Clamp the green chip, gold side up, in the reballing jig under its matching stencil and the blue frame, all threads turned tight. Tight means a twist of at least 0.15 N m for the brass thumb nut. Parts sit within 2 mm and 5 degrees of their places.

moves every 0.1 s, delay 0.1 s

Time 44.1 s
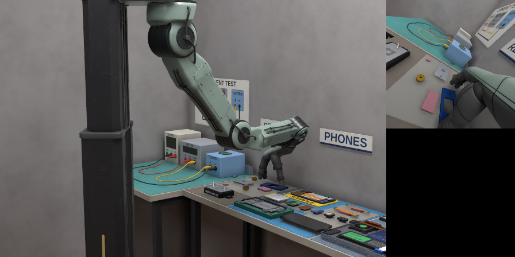C509 R579637774498600501453498588115t519489648i531624650m508623650r487548580e534576691

R502500502501484500500
R502499501501486500500
R501499501501491500500
R501500500500495500500
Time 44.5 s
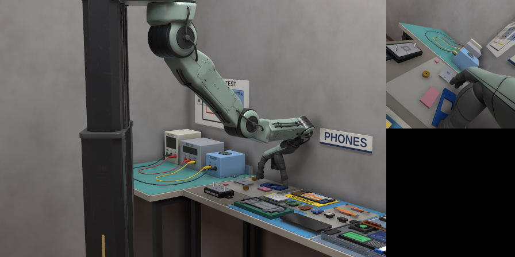C509 R579636775497600503434496575115t519489648i531624650m508623650r487548580e541567697

hold
R500499500
hold
hold
hold
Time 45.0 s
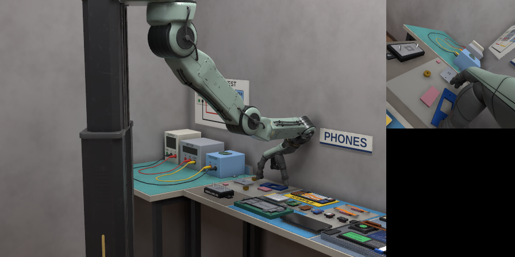C509 R579636775497600503432496573115t519489648i531624650m508623650r487548580e542565699

R500505500
R500509500
R500510500
R501510500
R500509499
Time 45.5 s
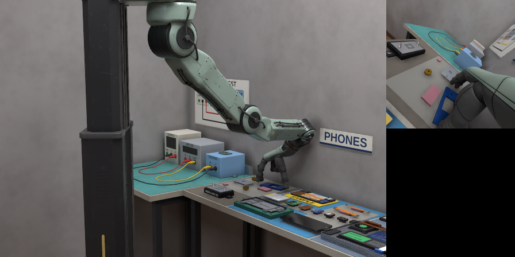C509 R580640775497600503432496573115t519489648i531624650m508623650r487548580e543564699

R500506500
hold
R500502500
hold
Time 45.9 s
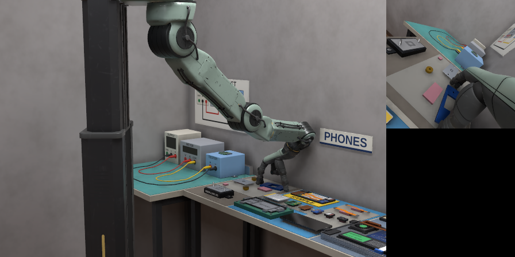C509 R580642775497600503432496573115t520489648i531624650m508624650r487548580e544562700

hold
Rm499501500
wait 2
Rt500507501i500495500m500496500
Rt500508501i500494500m500495500
Rt499506501i500495500m500494500
Rt499502501i500495500m500494500
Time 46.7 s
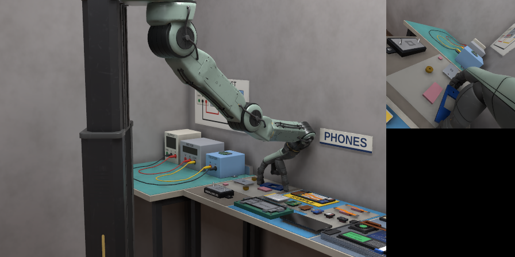C509 R580642775497600503432496573110t520491648i531618650m508621649r487548580e544563700

Ri500494500m500494501
Ri500494500m500494501
Ri500495500m500494500
R500503499i500494500m500495500
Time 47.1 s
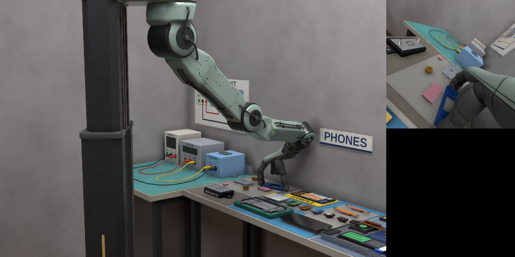C509 R580642775497600503432496573105t520490648i531611650m508617650r487548580e544563700

Ri500494500m500495500
Ri500500501m500494500
Ri500501500
Rm500494501
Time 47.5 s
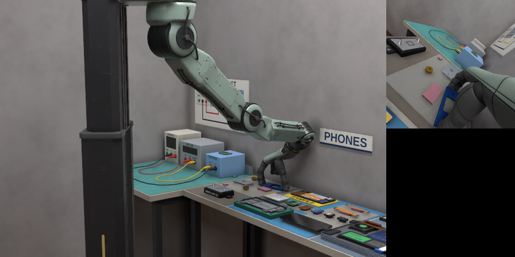C509 R580642775497600503432496573103t520489648i531610650m508612649r487548580e544563700

Rt500506502m500498501r500500499
Rt500510502i499497500m500496500r500500498
Rm500496500r500500497
Ri500497501m500495500r500500497
Rt499508502r500501497
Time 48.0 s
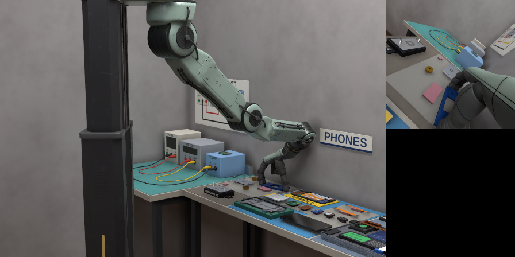C509 R580642775497600503432496573101t520491648i530610650m508612649r487548578e544563700

hold
hold
R499497499
R499491499
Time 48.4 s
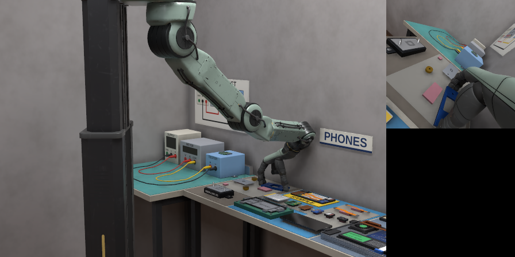C509 R580642775497600503432496573101t520491649i531610650m508611650r487549575e544562700

R497484499
R492481497501501501500t500505501r500500499
R487479495501502501500t500504500i500498500m500499500
R483479492500502500500t500495498i500502499m500499500r500499505
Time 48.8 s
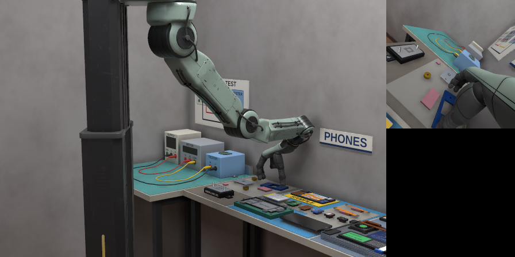C509 R577635774497600504433495574089t519499650i531607651m508607650r487549575e541567697

R479479491500502500500t500497498i500499499m500495500
R473481490500503501500t500499499i500497500
R469482488501503502500t500504500i500494500m500495500
R477488490501502501500t500504500i500495500m500495500
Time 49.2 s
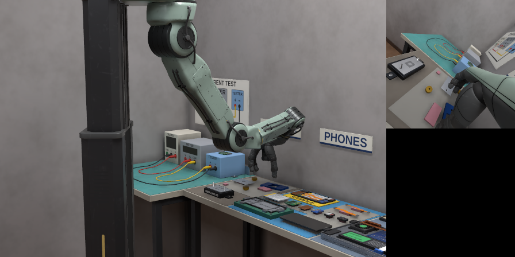C509 R567625770497600505436495577087t519497649i531605650m508602650r487548580e531578690

R490496496500501501500t500504500i500495500m500495500
Rt500504500i500495500m500495500
Rt500504500i500495500m500495500
Rt500504500i500495500m500495500
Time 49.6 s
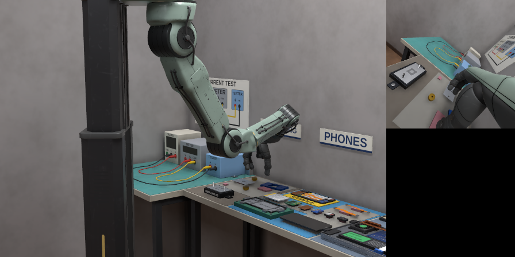C509 R563624768496600505437494578075t519503649i531598650m508596650r487548580e526582687

R500499499t500504500i500495500m500495500
Rt500504500i500495500m500495500
R500500500t500505500i500495500m500495500
Rt500505500i500495500m500495500
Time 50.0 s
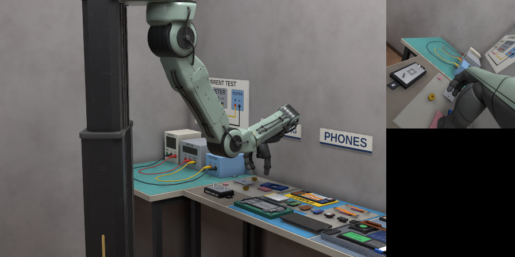C509 R563623768496600505437493578064t519508649i531592650m508590650r487548580e527582687

Rt500505500i500495500m500495500
Rt500505500i500495500m500495500
Rt500505500i500495500m500495500
Rt500506500i500495500m500495500
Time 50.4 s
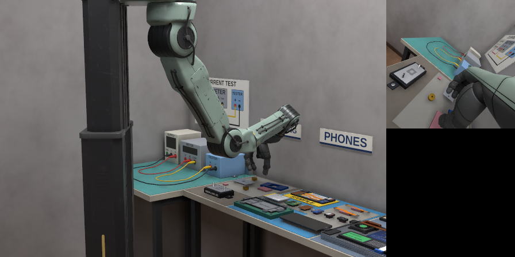C509 R563623768496600505437493578051t519514649i531585650m508583650r487548580e527582687

Rt500506500i500495500m500495500
Rt500506500i500495500m500495500
Rt500506500i500495500m500495500
Rt500507500i500495500m500495500
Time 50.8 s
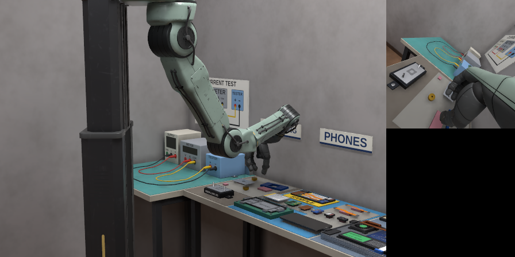C509 R563623768496600505437493578038t519521649i531579650m508577650r487548580e527582687

Rt500507500i500495500m500495500
Rt500507500i500495500m500495500
Rt500506500i500495500m500495500
Rt500506500i500495500m500495500
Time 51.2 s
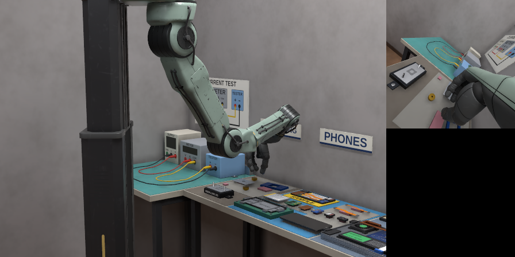C509 R563623768496600505437493578023t520530649i531572650m508570650r487548580e527582687

Rt500507500i500494500m500495500
Rt500507500i500494500m500495500
Rt500507500i500494500m500495500
Rt500506500i500495500
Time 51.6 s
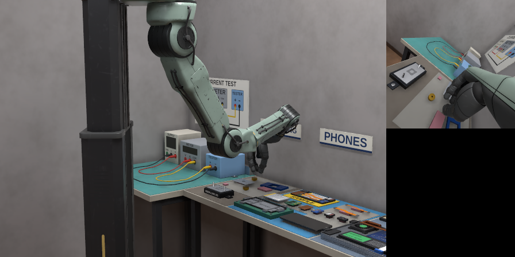C509 R563623768496600505437493578008t520538649i531565650m508564650r487548580e527582687

Rt500503500i500506500m500508500
R502501501t500497500i500514501m500512500
R503502501t500493500i500513500m500514500
R504503501500499500500t500490499i500511499m500512500
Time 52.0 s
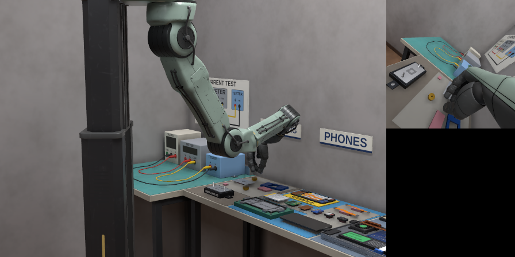C509 R564624768496600505437493578013t520540649i531573651m508572650r487548580e527582687

R504503501t500489500i500510499m500511500
R505503502t500489500i500511500m500511500
R505503502500499499500t500489500i500511500m500511500
R505502502t500489500i500511500m500511500
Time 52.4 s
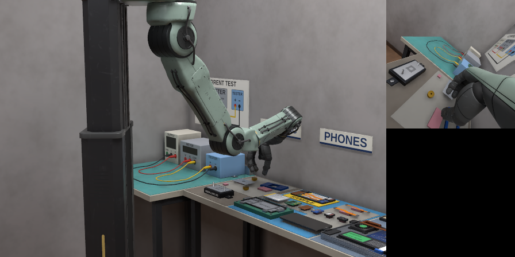C509 R566625769496600505436494577041t520527649i531586650m508586650r487548580e529580688

R505502502t500489500i500511500m500510500
R506503502500499499500t500489500i500511500m500510500
R506503502t500489500i500511500m500510500
R506503502t500489500i500510500m500511500
